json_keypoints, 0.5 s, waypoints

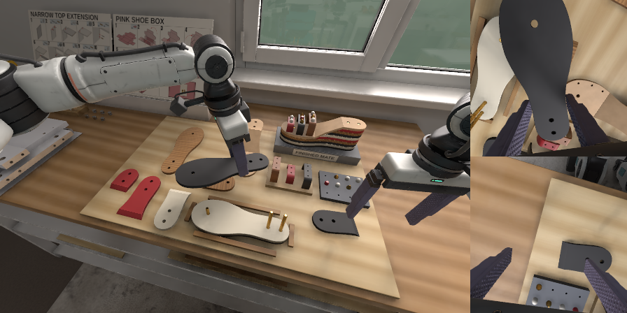R 430 -264 79, 0 0 -100, -7 100 0, 119. L 499 72 114, 9 -16 -98, 87 49 0, 57. Base. Camera 150 15 479, 70 13 -70, 19 -98 0
{"right": {"points": [430.2, -264.4, 198.6, 435.2, -333.4, 78.4, 425.6, -194.8, 78.8]}, "left": {"points": [488.5, 91.4, 231.5, 532.6, 90.6, 113.4, 465.3, 53.1, 113.7]}, "base": [0.0, 0.0, 0.000]}

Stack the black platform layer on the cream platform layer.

{"right": {"points": [430.2, -264.3, 198.5, 435.2, -333.4, 78.4, 425.6, -194.7, 78.7]}, "left": {"points": [384.0, 42.9, 236.1, 416.3, 11.7, 119.9, 348.9, 15.3, 119.8]}}
